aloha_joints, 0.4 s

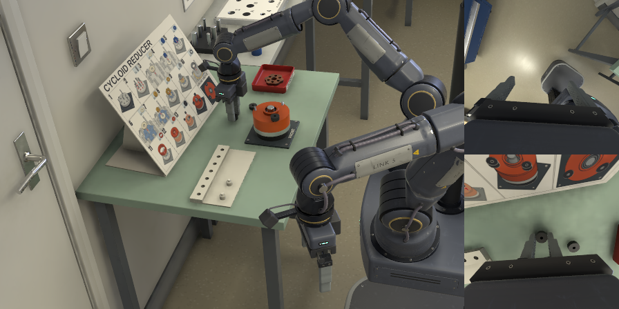R joints 2 49 3 65 -24 68 18, 600 -236 22, 0 0 -100, -15 -99 0, 24. L joints 7 -21 -27 105 -26 84 -4, 202 461 200, 0 0 -100, 47 -88 0, 110. Torso joints 405. Base. Camera -10 1367 1186, 29 -74 -61, -95 -30 -9
[0.114, -0.374, -0.464, 1.825, -0.456, 1.464, -0.068, 1.00, 0.028, 0.849, 0.049, 1.142, -0.420, 1.185, 0.322, 0.21, 0.405, 0.000, 0.000, 0.000]

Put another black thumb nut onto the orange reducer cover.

[0.114, -0.374, -0.464, 1.825, -0.456, 1.464, -0.068, 1.00, 0.014, 0.824, 0.052, 1.113, -0.413, 1.240, 0.315, 0.00, 0.405, 0.000, 0.000, 0.000]
